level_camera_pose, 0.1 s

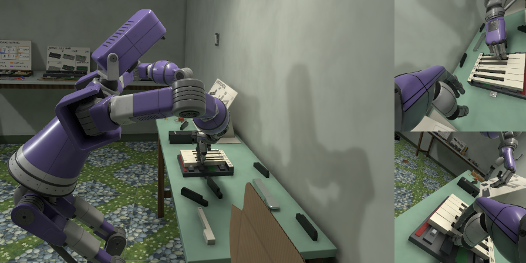R 44 536 1258, -3 99 10, -22 -10 97, 13, tips 15 31 125, 24 59 125, 7 58 126, -10 43 56. L 32 443 1495, 0 100 0, -87 0 50, 26, tips 15 -26 124, 24 -67 125, 6 -68 126, -10 -40 66. Base. Camera 1415, 1 32 95, 100 -5 0
R511634564497599510478490597013t500500500i500500500m500500500r500500500 L508611624500600500413500550026t500500500i500500500m500500500r500500500 B500500500

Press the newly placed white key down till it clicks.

R511634564497599510478490597017t500501500r500498508 L508611624500600500413500550027r500500499
